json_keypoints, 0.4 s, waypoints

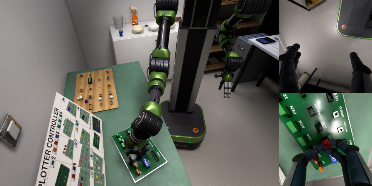R 732 -307 892, -10 9 -99, -34 94 11, 2, tips 0 -10 143, 12 15 147, -12 2 143. L 164 221 791, 37 0 -93, -93 0 -37, 126, tips 0 75 145, 12 -74 147, -12 -74 147. Base. Camera 1067 -228 1594, -71 -13 -69, -14 99 -4
{"right": {"points": [743.7, -317.6, 1011.1, 735.8, -317.6, 890.9, 728.4, -297.0, 893.4], "thumb": [0.0, -10.3, 143.2], "index": [11.5, 15.3, 146.6], "middle": [-11.5, 2.1, 143.2]}, "left": {"points": [120.1, 221.0, 902.3, 96.0, 221.0, 763.9, 232.0, 220.8, 817.3], "thumb": [0.0, 75.2, 145.4], "index": [11.5, -74.1, 146.5], "middle": [-11.5, -74.1, 146.5]}, "base": [0.0, 0.0, 0.000]}

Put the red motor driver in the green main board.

{"right": {"points": [741.6, -319.5, 1011.2, 733.4, -318.8, 891.0, 726.6, -299.9, 893.3], "thumb": [0.0, 14.5, 129.3], "index": [11.5, -20.5, 124.6], "middle": [-11.5, -4.7, 140.3]}, "left": {"points": [120.1, 220.8, 902.2, 96.1, 221.0, 763.8, 232.0, 220.8, 817.3]}}
